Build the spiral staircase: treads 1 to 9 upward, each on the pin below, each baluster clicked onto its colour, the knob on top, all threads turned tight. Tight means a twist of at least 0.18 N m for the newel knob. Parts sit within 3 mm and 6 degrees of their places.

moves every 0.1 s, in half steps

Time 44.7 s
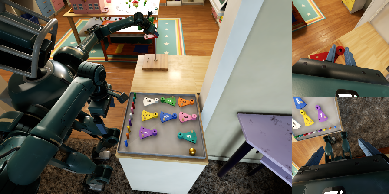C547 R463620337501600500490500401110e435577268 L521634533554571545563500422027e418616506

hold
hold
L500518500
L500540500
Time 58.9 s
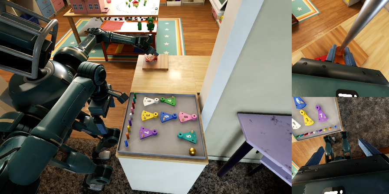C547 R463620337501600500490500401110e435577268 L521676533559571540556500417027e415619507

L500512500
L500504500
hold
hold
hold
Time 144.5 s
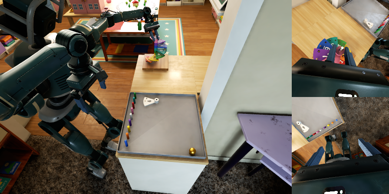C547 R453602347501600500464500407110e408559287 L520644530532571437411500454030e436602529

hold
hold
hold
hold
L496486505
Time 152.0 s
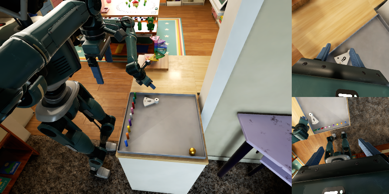C547 R465582361501600500489500401110e437539292 L508671432543585531558500418061e472597488

L518536414497474502500
L516532428497478502500
L512522446497484502500
L508514467498490501500
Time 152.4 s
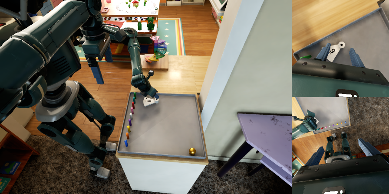C547 R465582361501600500489500401110e437539292 L511677418536586535569500428061e476605469

L504508482
hold
hold
hold
hold
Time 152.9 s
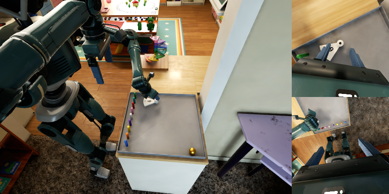C547 R465582361501600500489500401110e437539292 L511677416536586535570500428061e477606467

hold
L506514505500500500494
L513528510500500500484
L516542515
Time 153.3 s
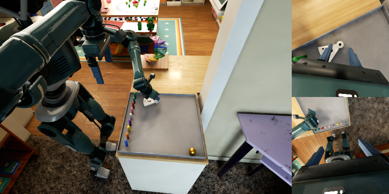C547 R465582361501600500489500401110e437539292 L512680417536586535570500428049e476607467

L518546517500500500492
L518546517
L515538514
L510526510
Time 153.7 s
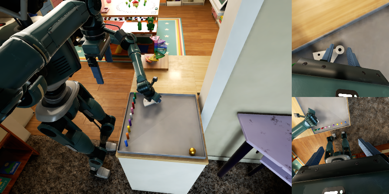C547 R465582361501600500489500401110e437539292 L516690421535586536570501429041e475611466

L506514505e500498500
L504506502
L501502502
hold
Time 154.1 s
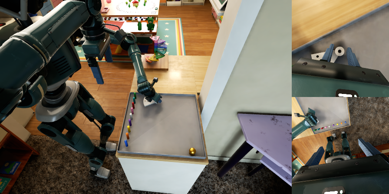C547 R465582361501600500489500401110e437539292 L517692422536586535570500428041e475611466

L500500500498500501460
hold
hold
hold
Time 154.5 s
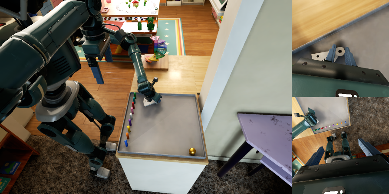C547 R465582361501600500489500401110e437539292 L517692422535587535570500428028e475611466

hold
hold
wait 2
L500482500
L501460502
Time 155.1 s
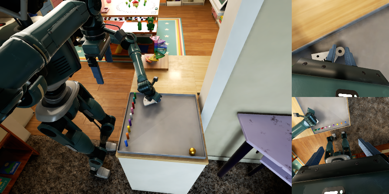C547 R465582361501600500489500401110e437539292 L517689422536587535570500428027e475610467

L500436503
L499422508502502499500
L500424527502506499500
L500436550500510500500
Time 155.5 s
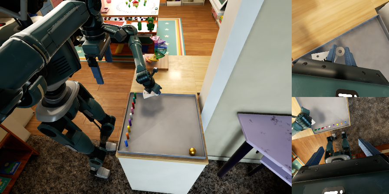C547 R465582361501600500489500401110e437539292 L517674426537586534567500426027e476602473

L499448576500514500500
L498454591500518500500
L497460600500520500500e459452603
L495460598501520502500
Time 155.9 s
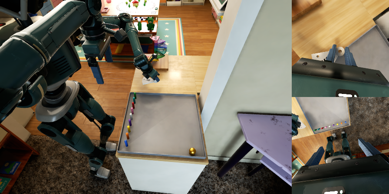C547 R465582361501600500489500401110e437539292 L516664445542586528557500418027e470593494

L497460597501520502500
L497460600498520501500
L497460600498520501500
L498460598500520500500
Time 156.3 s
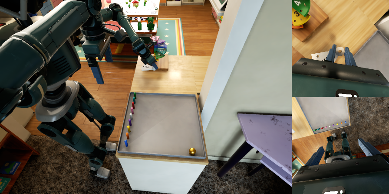C547 R465582361501600500489500401110e437539292 L516655466545587521544500410027e455586513

L498458598500520500500
L498458598500520500500
L497460597500520500500
L497460597500520500500
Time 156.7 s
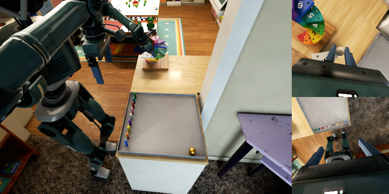C547 R465582361501600500489500401110e437539292 L515646488548587514530500405027e435582526

L498460598500520500500
L498460598502520499500
L497460600502520499500
L497460597500520500500
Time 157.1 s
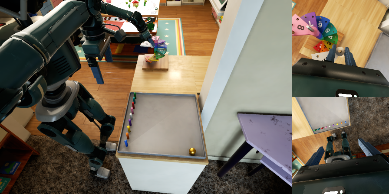C547 R465582361501600500489500401110e437539292 L514638509550586508516500401027e419580531

L499460596500520500500
L498462591501520502500
L498466578503518500500
L498474561502514499500
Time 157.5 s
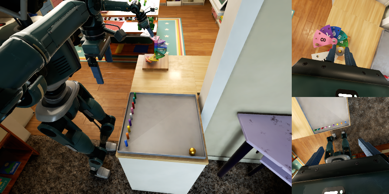C547 R465582361501600500489500401110e437539292 L514630527550587501502500400027e411580532

L498484541500510500500
L499490526
hold
L501498502
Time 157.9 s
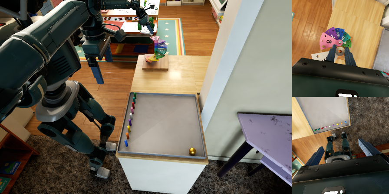C547 R465582361501600500489500401110e437539292 L513628532550587499499500400027e411579532

L500500500
hold
hold
L500500500500502500500
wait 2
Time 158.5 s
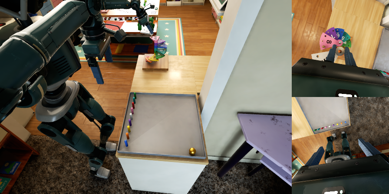C547 R465582361501600500489500401110e437539292 L513628532550587499498500400027e411579532

L513502500
L527504500500498500500
L537506500
L540508500
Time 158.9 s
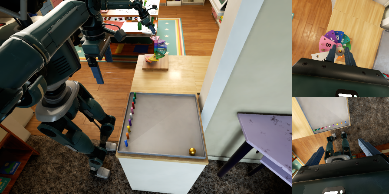C547 R465582361501600500489500401110e437539292 L518629532550587499499500400027e416579532

L526514501
L510518503
L501520502
L500518500
